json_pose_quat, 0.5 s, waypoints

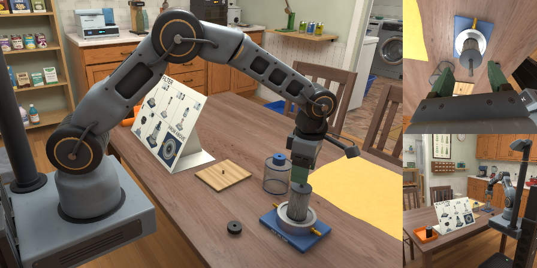R 525 -249 938, 1 0 -100, -91 -42 -1, 68. Base. Camera -45 -634 1358, 50 74 -45, 83 -56 0
{"arm": {"position": [0.525, -0.249, 0.938], "rotation": [0.001, -0.841, 0.540, -0.004], "gripper": 0.068}, "base": [0.000, 0.000, 0.000]}

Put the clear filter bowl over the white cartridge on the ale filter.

{"arm": {"position": [0.566, -0.175, 0.994], "rotation": [0.005, -0.881, 0.474, -0.004]}}
